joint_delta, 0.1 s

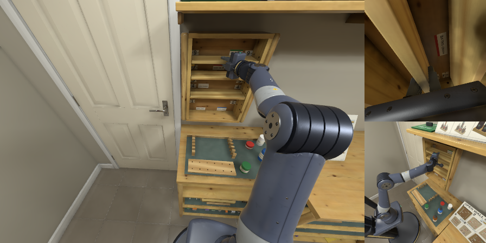R joints -2 34 53 -93 -35 4, 755 149 1388, 80 60 0, 1 0 -100, 16. Torso joints 528. Base. Camera 24 176 1563, 73 20 -65, 26 -97 0

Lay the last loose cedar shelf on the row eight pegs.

R500504505515501482484
